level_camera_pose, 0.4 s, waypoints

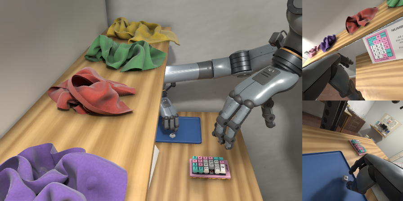R 61 670 1009, 0 100 0, 43 0 -90, 10, tips 16 28 124, 25 65 125, 6 43 75, -13 40 67. L 181 323 482, 0 100 0, 95 0 32, 96, tips 17 13 122, 29 -106 123, 6 -107 125, -18 -107 121. Camera 715, -1 47 88, 100 3 0
R515667502500600500543500410010t500500500i500500500m500500500r500500500 L545581370500600500595500532096t500500500i500500500m500500500r500500500

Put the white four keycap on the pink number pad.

R516673501500600501543500410010i500499500 L545581371500600500595500532096
